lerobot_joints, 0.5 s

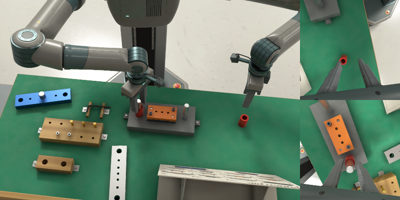R joints 101 21 -99 114 -82 81 40, 502 -24 950, 0 0 -100, 79 -61 0, 41. L joints 109 66 -102 118 -81 91 -54, 505 378 986, -1 0 -100, -97 25 1, 51. Torso joints 664. Base. Camera 1268 0 2117, -56 1 -83, 2 100 0
{"right_j1.pos": 101.3, "right_j2.pos": 20.7, "right_j3.pos": -98.7, "right_j4.pos": 113.9, "right_j5.pos": -82.4, "right_j6.pos": 81.4, "right_j7.pos": 39.7, "right_grip.pos": 32, "left_j1.pos": 108.7, "left_j2.pos": 66.0, "left_j3.pos": -102.4, "left_j4.pos": 117.6, "left_j5.pos": -80.9, "left_j6.pos": 90.9, "left_j7.pos": -53.8, "left_grip.pos": 39, "t1.pos": 664.3, "forward.pos": 0.0, "left.pos": 0.0, "turn_left.pos": 0.0}

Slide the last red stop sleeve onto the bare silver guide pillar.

{"right_j1.pos": 107.2, "right_j2.pos": 22.0, "right_j3.pos": -96.0, "right_j4.pos": 104.4, "right_j5.pos": -74.7, "right_j6.pos": 86.4, "right_j7.pos": 39.7, "right_grip.pos": 59, "left_j1.pos": 104.8, "left_j2.pos": 63.4, "left_j3.pos": -104.3, "left_j4.pos": 112.2, "left_j5.pos": -84.5, "left_j6.pos": 86.6, "left_j7.pos": -55.0, "left_grip.pos": 39, "t1.pos": 665.5, "forward.pos": -0.1, "left.pos": -0.1, "turn_left.pos": 0.0}
